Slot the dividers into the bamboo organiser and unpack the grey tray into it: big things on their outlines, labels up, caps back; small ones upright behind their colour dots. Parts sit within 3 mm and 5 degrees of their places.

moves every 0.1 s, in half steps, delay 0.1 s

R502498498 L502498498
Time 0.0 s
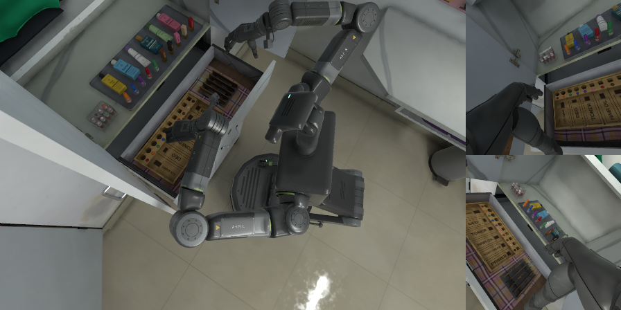C572 R524707423500600500402500519096t515488623i521606624m504606625r487607622l472604602e624668433 L473721339500600500598500481096t515512623i521394624m504394625r487393622l472396602e483682256

L501502494
L500516478496498496500
L499542450489496491500e499514470
R500496496 L502572418480496482500e499526450
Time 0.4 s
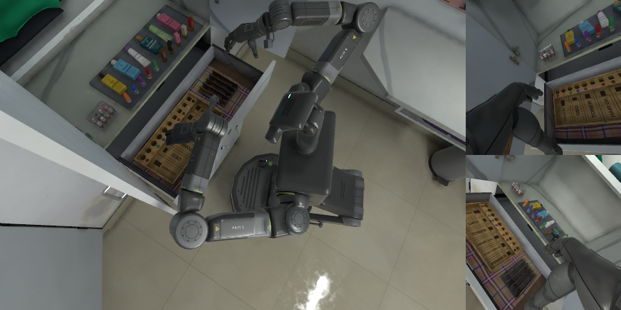C572 R524707423500600500402500519096t515488623i521606624m504606625r487607622l472604602e624668433 L473726334503600496598496483096t515512623i521394624m504394625r487393622l472396602e483684253

L511598389475494473500e503536432
L528614364469492467500e508542418
L549620348468492461500e517546407
L575620339467494452500e526552402
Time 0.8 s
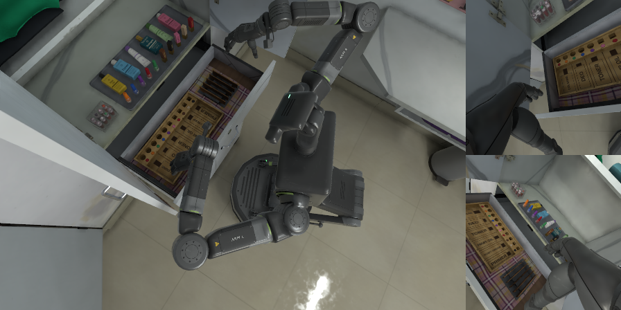C572 R524707423500600500402500519096t515488623i521606624m504606625r487607622l472604602e624668433 L480749306528593477595470491096t515512623i521394624m504394625r487393622l472396602e485693236

L599608337467494448500e536550403
L618590347469494447500e543546408
L622566368475494449500e546538418
L617544393481494454500e545532432
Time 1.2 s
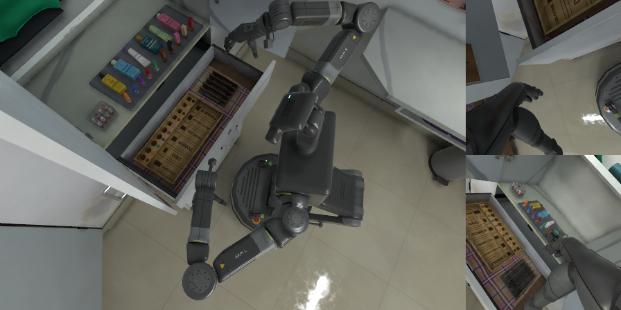C572 R524707423500600500402500519096t515488623i521606624m504606625r487607622l472604602e625668433 L502767277558573463579439504096t515512623i521394624m504394625r487393622l472396602e492701220

L601526420486496460500e540526446
L576512445491498471500e530514463
L543506470496498483500
L515500489
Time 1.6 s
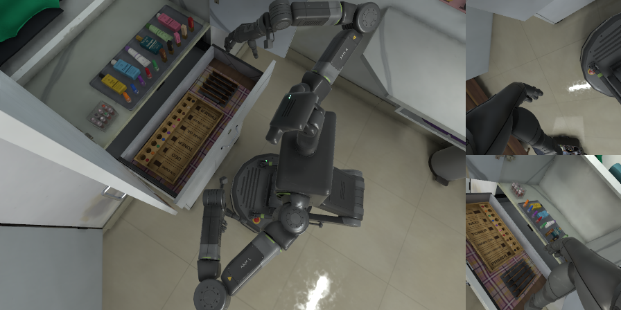C572 R524707423500600500402500519096t515488623i521606624m504606625r487607622l472604602e624668433 L522771262575552459561422511096t515512623i521394624m504394625r487393622l472396602e501706208

hold
hold
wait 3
L500500500
L500502500
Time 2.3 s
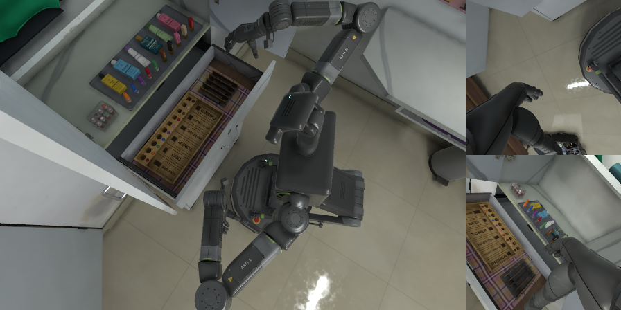C572 R524707423500600500402500519096t515488623i521606624m504606625r487607622l472604602e624668433 L523772261576551459560421512096t515512623i521394624m504394625r487393622l472396602e502706207

L498506502500500498500
L496510504e495512506
L495516506500500496500e496520504
L493520507502498496500e500530504
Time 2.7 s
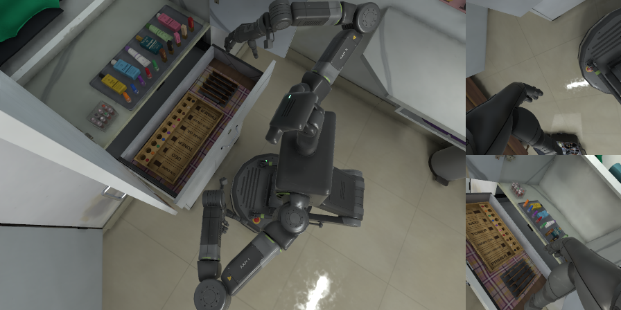C572 R524707423500600500402500519096t515488623i521606624m504606625r487607622l472604602e624668433 L522773262576550459559420512096t515512623i521394624m504394625r487393622l472396602e501707208

L491526509502498496500e500532504
L493532509503498494500e499536506
L495536512503496492500e499542508
L495542512503496492500e501548508
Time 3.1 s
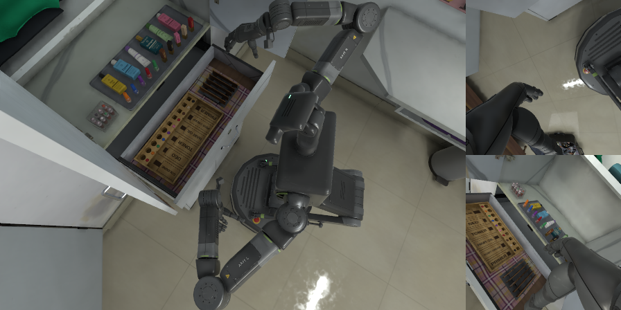C572 R524707423500600500402500519096t515488623i521606624m504606625r487607622l472604602e624668433 L521779264579548461555417511096t515512623i521394624m504394625r487393622l472396602e501714209

L497548512501496492500e505552507
L501552510501494492500e509556507
L505556509501492490500e516560506
L508562505501492488500e520564504
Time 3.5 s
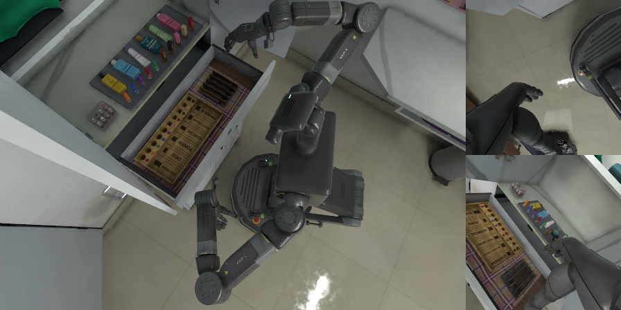C572 R524707423500600500402500519096t515488623i521606624m504606625r487607622l472604602e624668433 L521792267584541466548413513096t515512623i521394624m504394625r487393622l472396602e503729211

L512566501501492488500e526566505
L520570500499490488500e532568503
L529572495497490486500e540566504
L537576490495488485500e546566503
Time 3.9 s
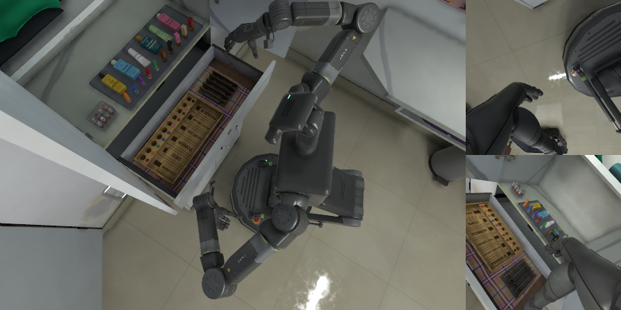C572 R524707423500600500402500519096t515488623i521606624m504606625r487607622l472604602e624669433 L524804268589534471539409516096t515512623i521394624m504394625r487393622l472396602e507739212

L546578485496488483500e552566501
L552576479494488483500e558562500
L561572474492488483500e562556498
L569570469490488481500e568552499
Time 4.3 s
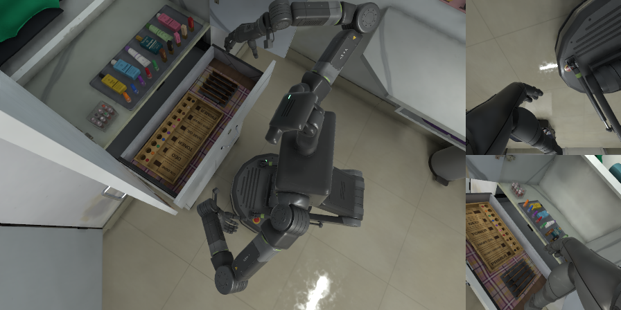C572 R524707423500600500402500519096t515488623i521606624m504606625r487607622l472604602e624668433 L534820265595520478525406523096t515512623i521394624m504394625r487393622l472396602e518753213

L578568464490488481500e573548497
L585562458490488481500e575540495
L591554455488488481500e575534493
L597546452486488478500e577528496
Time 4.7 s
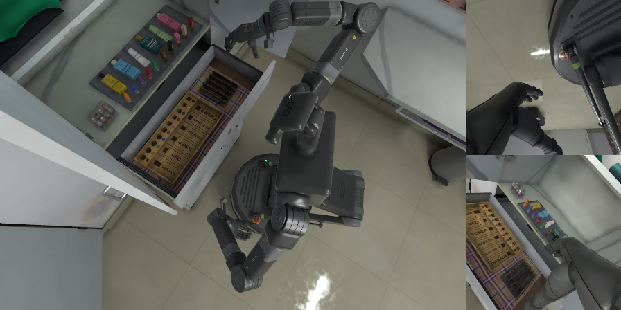C572 R524707423500600500402500519096t515488623i521606624m504606625r487607622l472604602e624668433 L554835256599502487506406533096t515512623i521394624m504394625r487393622l472396602e537765212

L599538452486490478500e575522495
L599530452486492480500e571516495
L599524452486492480500e569512495
L595516453486492480500e565506496
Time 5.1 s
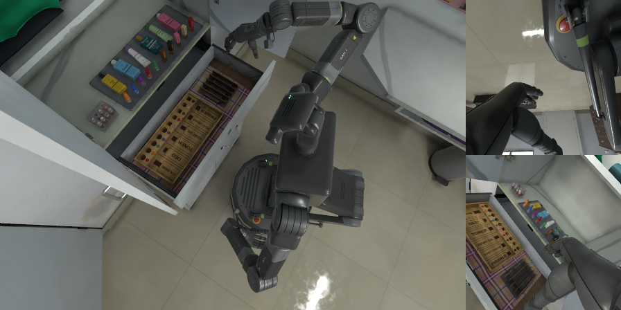C572 R524707423500600500402500519096t515488623i521606624m504606625r487607622l472604602e624668433 L575841247599485495489410542096t515512623i521394624m504394625r487393622l472396602e552769212

L589508455488494483500e561502496
L583502458487496485500e555498495
L576498461489496485500e547498497
L565496468491496487500e541496496
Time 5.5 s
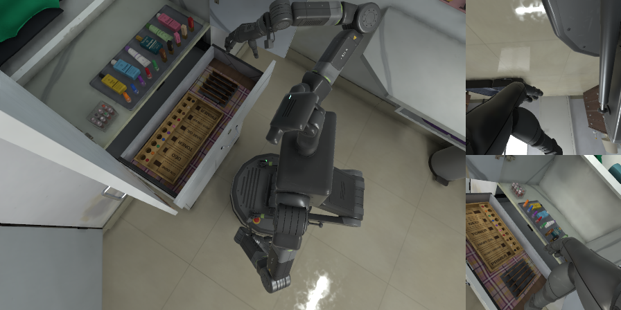C572 R524707423500600500402500519096t515488623i521606624m504606625r487607622l472604602e624668433 L594842238596472501476416549096t515512623i521394624m504394625r487393622l472396602e564769211

L553494473493498489500e532496497
L540494480493498491500e524496498
L528494485e516496498
L515496491498500498500e510498499
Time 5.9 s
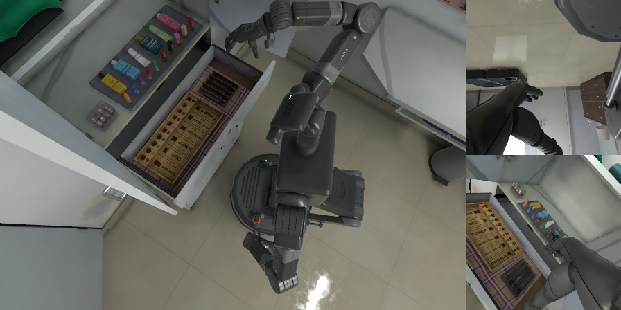C572 R524707423500600500402500519096t515488623i521606624m504606625r487607622l472604602e624668433 L603840234594467504470420552096t515512623i521394624m504394625r487393622l472396602e570768211

L504498496
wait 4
L498498500
hold
L498498500
hold
hold
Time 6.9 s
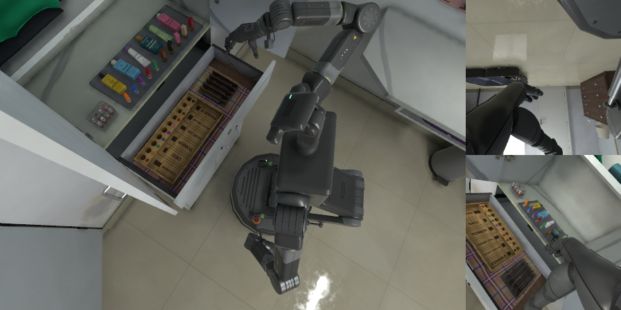C572 R524707423500600500402500519096t515488623i521606624m504606625r487607622l472604602e624668433 L604840233594466504469420552096t515512623i521394624m504394625r487393622l472396602e570768211

hold
Ri501500500r500492501l500499501
Ri502500500m501500500r500462496l502480507
Rm502500500r502438471l505448498
Rm502500500r502448450l507438471
Ri501500500r503476452l505461452
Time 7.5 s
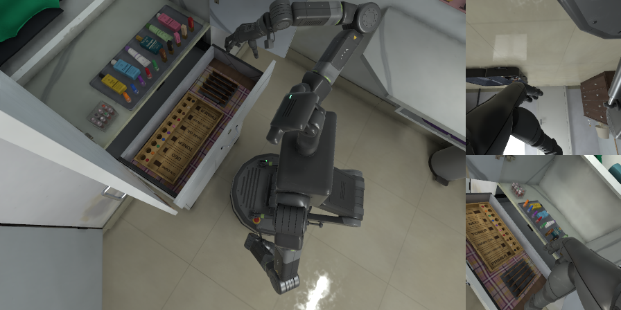C572 R524707423500600500402500519096t515488623i523605624m505606625r488552605l475564606e624668433 L604840233594466504469420552096t515512623i521394624m504394625r487393622l472396602e570768211

Rl502488464
Rl500501484
Rr500500498
R498494500r500500499l500501497 L498496500
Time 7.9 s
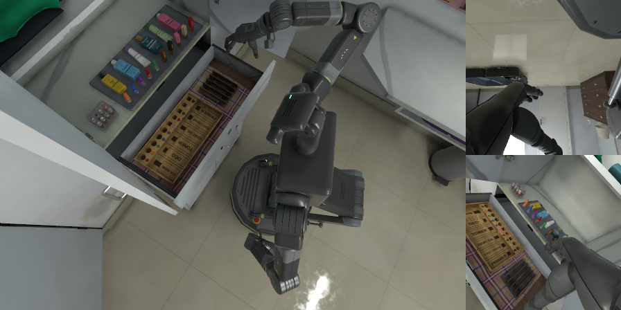C572 R524707423500600500402500519096t515488623i524605624m506606625r490540567l478539562e624668433 L604840233594466504469420552096t515512623i521394624m504394625r487393622l472396602e570768211

R500480500l500500498e500502516 L496484500e508486503
R502462498500500502500e499492526 L494468499e515470508
R502448498e497478528 L498454502500500502500e519458506
R502444498e491470525 L500446502e522452500
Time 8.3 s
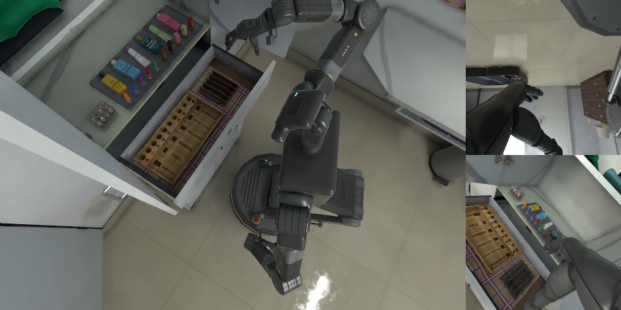C572 R525699422498600500402499519096t515488623i524605624m506606625r490540566l478539560e624666437 L603834233594467504470420552096t515512623i521394624m504394625r487393622l472396602e573762211

R498452500e492468519 L500450500e518458504
R496458500e494466518 L500456500e514460505
R494462499e492466515 L500458500e511462507
R496460500e492466515 L500456498500500498500e513462507
